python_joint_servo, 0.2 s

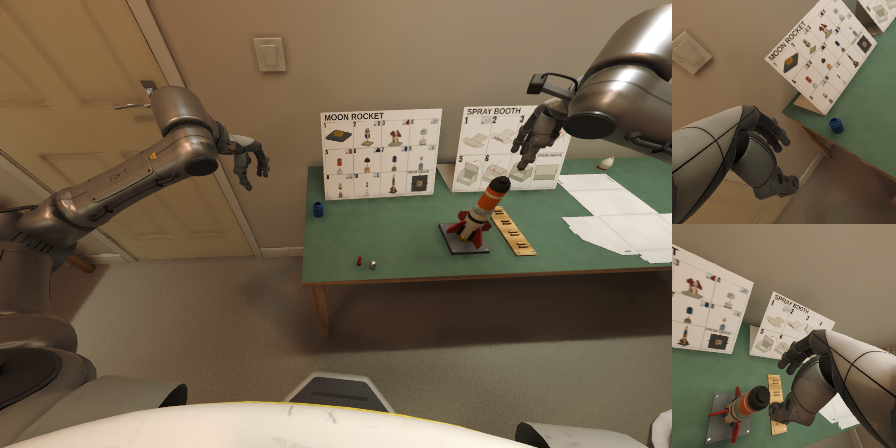R joints 58 78 -39 125 62 -96 77, 611 -368 311, 0 -1 -100, 93 -38 0, 52, tips 13 16 134, 26 85 136, 7 85 135, -11 43 71. L joints 42 63 -30 130 56 -85 49, 598 266 212, -1 1 -100, -97 23 1, 46, tips 14 -20 134, 26 -83 135, 6 -82 135, -11 -43 71. Torso joints 637. Base. Camera 132 7 592, 65 6 -76, 9 -100 0
right.servo_j([1.006, 1.360, -0.677, 2.183, 1.084, -1.668, 1.340])
right.gripper.move(0.052)
right.move_thumb(0.013, 0.016, 0.134)
right.move_index(0.026, 0.085, 0.136)
right.move_middle(0.007, 0.085, 0.135)
right.move_ring(-0.011, 0.043, 0.071)
left.servo_j([0.726, 1.105, -0.532, 2.261, 0.970, -1.485, 0.848])
left.gripper.move(0.046)
left.move_thumb(0.014, -0.020, 0.134)
left.move_index(0.026, -0.083, 0.135)
left.move_middle(0.006, -0.082, 0.135)
left.move_ring(-0.011, -0.043, 0.071)
torso.move(0.637)
base.move(0.000, 0.000, 0.000)

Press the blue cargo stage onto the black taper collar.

right.gripper.move(0.053)
left.servo_j([0.757, 0.987, -0.631, 2.186, 0.867, -1.453, 0.828])
left.gripper.move(0.048)
left.move_thumb(0.014, -0.019, 0.135)
left.move_index(0.026, -0.082, 0.135)
left.move_middle(0.006, -0.082, 0.136)
left.move_ring(-0.010, -0.043, 0.071)
